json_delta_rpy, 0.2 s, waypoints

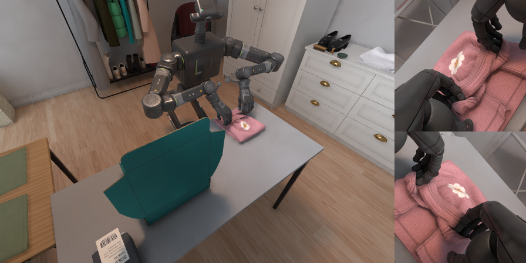R 412 -82 39, -1 3 -100, 93 38 0, 34, tips 15 22 124, 21 71 125, 4 72 125, -13 71 122, -27 72 109. L 408 64 38, -1 -4 -100, -92 38 0, 31, tips 15 -23 124, 21 -70 125, 4 -70 125, -12 -68 121, -28 -70 109. Base. Camera 1022 -669 782, -59 39 -71, 56 83 -1

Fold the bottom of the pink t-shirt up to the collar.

{"right": {"position": {"x": -0.2, "y": 0.1, "z": -0.1}, "grip": 0.37, "thumb": {"thumb_x": 0.0, "thumb_y": -0.7, "thumb_z": 0.0}, "index": {"index_x": -0.1, "index_y": 0.2, "index_z": 0.1}, "middle": {"middle_x": 0.0, "middle_y": 0.5, "middle_z": 0.1}, "ring": {"ring_x": 0.0, "ring_y": 1.0, "ring_z": -0.2}, "little": {"little_x": 0.3, "little_y": 1.8, "little_z": -0.3}}, "left": {"position": {"x": -0.1, "y": -0.1, "z": -0.2}, "grip": 0.31, "thumb": {"thumb_x": 0.0, "thumb_y": -0.9, "thumb_z": 0.1}, "index": {"index_x": 0.1, "index_y": -0.3, "index_z": -0.1}, "middle": {"middle_x": 0.0, "middle_y": 1.0, "middle_z": 0.1}, "ring": {"ring_x": 0.1, "ring_y": -2.3, "ring_z": -0.2}, "little": {"little_x": 0.4, "little_y": -1.6, "little_z": -0.3}}}
